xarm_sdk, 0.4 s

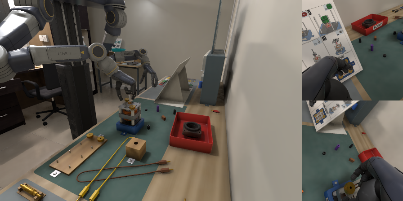R 378 -27 937, 0 0 -100, 60 80 0, 25, tips 15 19 124, 15 74 125, 7 43 74, -10 40 66, -21 39 59. L 242 306 903, 1 -42 -91, -100 -2 0, 95, tips 15 8 124, 21 -101 126, 4 -102 125, -13 -102 121, -28 -100 105. Base. Camera 855 -502 1202, -53 75 -39, 81 59 2
right.set_servo_cartesian([378.2, -27.3, 937.1, -180.0, -0.1, 142.9])
right.set_gripper_position(218)
right.move_thumb(14.9, 19.1, 124.2)
right.move_index(15.1, 74.5, 125.5)
right.move_middle(6.5, 43.1, 74.3)
right.move_ring(-10.1, 40.2, 65.7)
right.move_little(-21.2, 39.4, 59.3)
left.set_servo_cartesian([241.8, 306.0, 903.1, -179.7, -25.1, -89.0])
left.set_gripper_position(842)
left.move_thumb(15.1, 8.3, 124.2)
left.move_index(20.6, -101.5, 125.5)
left.move_middle(3.5, -102.2, 125.2)
left.move_ring(-13.0, -102.2, 121.5)
left.move_little(-27.8, -100.0, 104.7)
base.move(0.0, 0.0, 0.0)

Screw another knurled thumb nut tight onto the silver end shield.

right.set_servo_cartesian([379.0, -27.8, 936.2, -179.6, -0.1, 178.4])
right.set_gripper_position(129)
right.move_thumb(15.0, 26.0, 124.3)
right.move_index(15.2, 65.9, 125.5)
right.move_middle(6.5, 43.2, 74.4)
right.move_ring(-10.2, 40.1, 65.5)
right.move_little(-20.9, 39.5, 59.4)
left.set_servo_cartesian([242.0, 306.1, 903.0, -179.7, -25.1, -89.0])
left.move_thumb(15.1, 8.1, 124.2)
left.move_middle(3.5, -102.4, 125.2)
left.move_ring(-13.0, -102.4, 121.4)
left.move_little(-28.1, -101.0, 104.4)
base.move(-0.1, 0.0, 0.0)
